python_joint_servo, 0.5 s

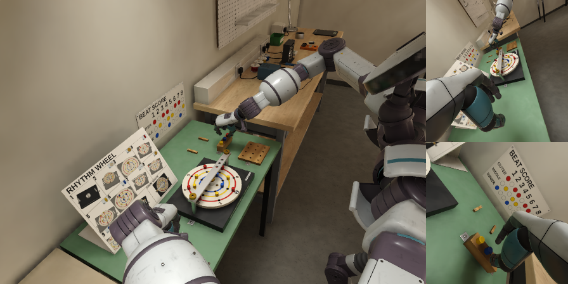R joints 126 57 -122 109 33 -54 64, 777 -340 79, 15 -32 -93, 98 18 10, 15, tips 21 33 153, 23 83 155, 8 54 93. L joints 132 82 -108 111 117 -58 -46, 605 388 215, 1 0 -100, -40 92 -1, 40, tips 22 -28 153, 34 -88 155, 9 -89 154. Torso joints 443. Base. Camera 246 748 923, 39 -70 -60, -89 -46 -4
right.servo_j([2.198, 0.999, -2.137, 1.904, 0.576, -0.943, 1.117])
right.gripper.move(0.015)
right.move_thumb(0.021, 0.033, 0.153)
right.move_index(0.023, 0.083, 0.155)
right.move_middle(0.008, 0.054, 0.093)
left.servo_j([2.312, 1.431, -1.888, 1.931, 2.038, -1.017, -0.806])
left.gripper.move(0.040)
left.move_thumb(0.022, -0.028, 0.153)
left.move_index(0.034, -0.088, 0.155)
left.move_middle(0.009, -0.089, 0.154)
torso.move(0.443)
base.move(0.000, 0.000, 0.000)

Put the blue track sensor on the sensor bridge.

right.servo_j([2.153, 0.980, -2.142, 1.878, 0.534, -0.928, 1.154])
right.gripper.move(0.016)
right.move_index(0.022, 0.084, 0.155)
left.servo_j([2.306, 1.429, -1.893, 1.928, 2.038, -1.011, -0.810])
left.gripper.move(0.041)
left.move_thumb(0.022, -0.027, 0.153)
left.move_index(0.034, -0.089, 0.155)
torso.move(0.445)
